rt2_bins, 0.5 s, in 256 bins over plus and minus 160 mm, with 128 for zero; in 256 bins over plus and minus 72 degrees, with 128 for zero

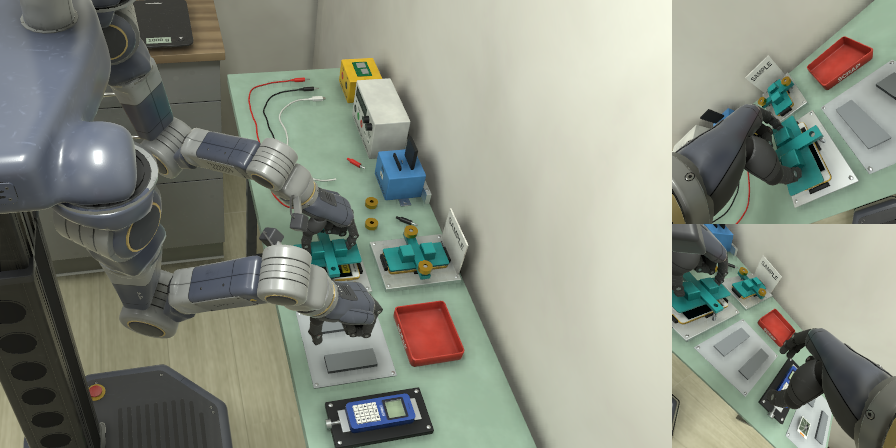R 398 -231 1001, 0 0 -100, 97 26 0, 62, tips 15 8 124, 23 85 125, 7 85 125, -10 40 66, -22 39 60. L 438 1 934, -1 1 -100, -100 -1 1, 43, tips 15 -7 125, 15 -85 126, 6 -45 62, -10 -43 56, -22 -42 51. Base. Camera 154 -872 1957, 22 66 -72, 97 -22 9

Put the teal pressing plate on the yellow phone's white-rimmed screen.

0 128 128 128 128 128 128 89 128 128 128 128 128 128 128 128 128 128 128 128 128 128 128 128 128 122 128 128 128 181 128 128 128 128 128 128 128 128 128 128 128 128 128 128 128 128 128 128
